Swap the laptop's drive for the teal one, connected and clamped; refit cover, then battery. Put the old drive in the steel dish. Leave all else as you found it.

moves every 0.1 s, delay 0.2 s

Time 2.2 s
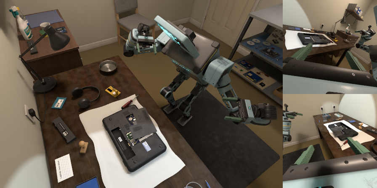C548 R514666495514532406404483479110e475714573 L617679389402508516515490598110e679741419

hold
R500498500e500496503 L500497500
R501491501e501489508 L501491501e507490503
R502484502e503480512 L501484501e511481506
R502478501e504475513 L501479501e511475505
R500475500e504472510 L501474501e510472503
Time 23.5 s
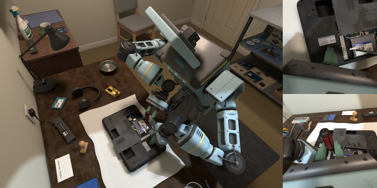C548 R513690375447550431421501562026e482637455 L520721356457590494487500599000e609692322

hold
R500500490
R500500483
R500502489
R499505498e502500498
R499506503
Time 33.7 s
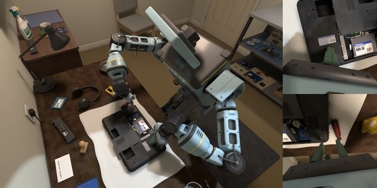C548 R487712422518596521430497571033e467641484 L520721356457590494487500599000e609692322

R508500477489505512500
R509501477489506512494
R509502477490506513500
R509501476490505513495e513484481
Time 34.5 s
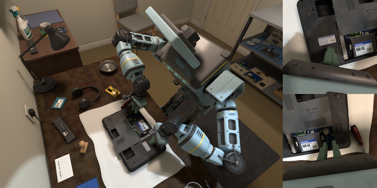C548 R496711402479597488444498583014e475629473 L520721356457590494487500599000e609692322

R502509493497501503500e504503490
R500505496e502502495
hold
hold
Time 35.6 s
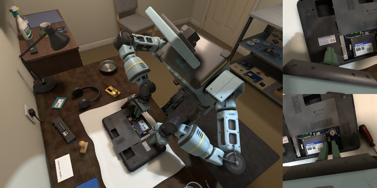C548 R498716398471594481447500585014e478629466 L520721356457590494487500599000e608692322

R497507501
R496503504
R495503505501500501500
R494503506
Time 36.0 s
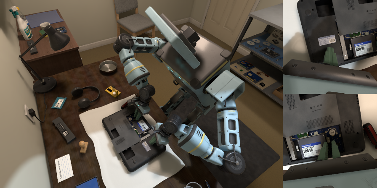C548 R498721398471594481446501584014e478632465 L520721356457590494487500599000e608692322

R494503506501500500500
R495503506
R496504504
hold
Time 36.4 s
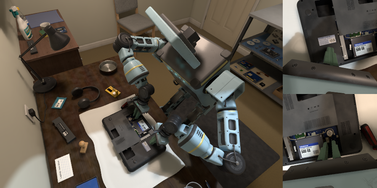C548 R496721400471594481446500584014e477632467 L520721356457590494487500599000e608692322

hold
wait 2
R498501500
R500498497501500500524e505495495
R500491494e506492496
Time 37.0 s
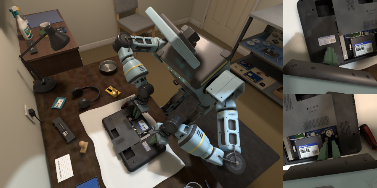C548 R496721400471594481446501584014e476632468 L520721356457590494487500599000e608692322

R500485489501500501537
R500489483
R501496476500500500530
R502499473
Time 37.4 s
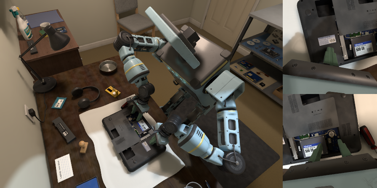C548 R497717397471594482446500584058e478629466 L520721356457590494487500599000e608692322

R502500473500500500530
R501500475
R500500477499500500500
R500501485
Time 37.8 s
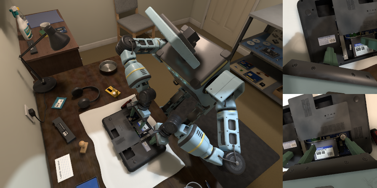C548 R498716386471594482446500584102e482632459 L520721356457590494487500599000e608692322

R500501493
hold
hold
hold
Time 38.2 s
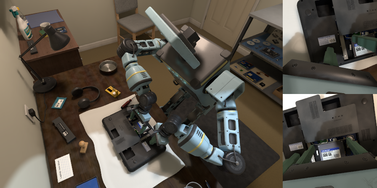C548 R498716381471594481446500584104e484634455 L520721356457590494487500599000e608692322

hold
R499501499
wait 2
R500509499500500499500
R501516499501500499500
R500516499
R500511499
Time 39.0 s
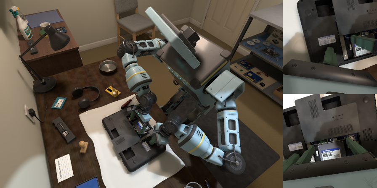C548 R499718381472594481446501584104e484635455 L520721356457590494487500599000e608692322

R499506500
hold
hold
R499502499500500499460
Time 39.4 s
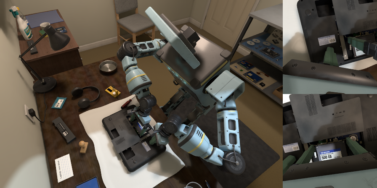C548 R499722381471594482446500584104e484637453 L520721356457590494487500599000e608692322

R499501499500500499460
R500501499500500500460e502497499
R500501499499500500490
R499501499499500499490
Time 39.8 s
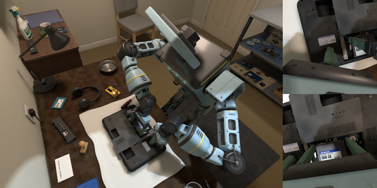C548 R499722381472594482446500584099e484638453 L520721356457590494487500599000e608692322

R499501499500500499490
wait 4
R499497499
R499494499
R499491499
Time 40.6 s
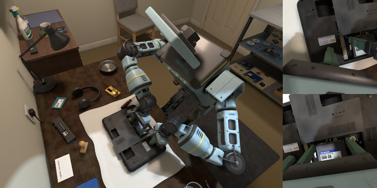C548 R499722381472594482446500584099e484637453 L520721356457590494487500599000e608692322

R499487499
R500488499
R500490499 L499511500
R499487499 L500505501
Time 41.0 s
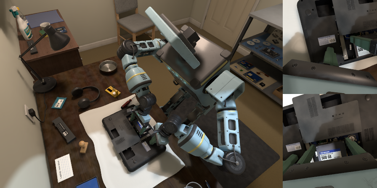C548 R499718381472594481446501584099e484635454 L520721356457590494487500599000e608692322

R499484499 L502498501
R499489500 L506494494
L509493486
L507495489
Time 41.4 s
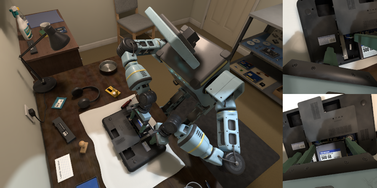C548 R499713380472594481446501584099e484632456 L521721356458591495487500599000e608692322

hold
hold
R500500500
hold
